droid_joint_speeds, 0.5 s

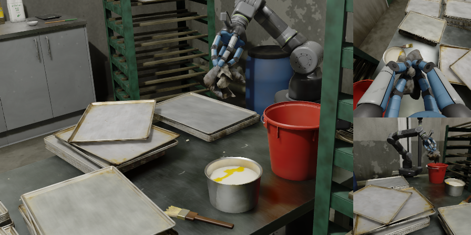R joints 24 48 110 106 106 -53 -5, 368 460 385, 39 65 -65, 38 -76 -53, 4, tips 0 -10 147, 10 0 148, 2 10 148, -10 0 148. Camera 335 1878 777, 12 -92 -37, -99 -10 -6

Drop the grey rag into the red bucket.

[-0.17, -0.05, 0.27, 0.07, 0.28, -0.23, -0.10, 1.00, 0.000, 0.000, 0.000, 0.000, 0.000, 0.000, 0.000, 0.000, 0.000, 0.000, 0.000, 0.000]
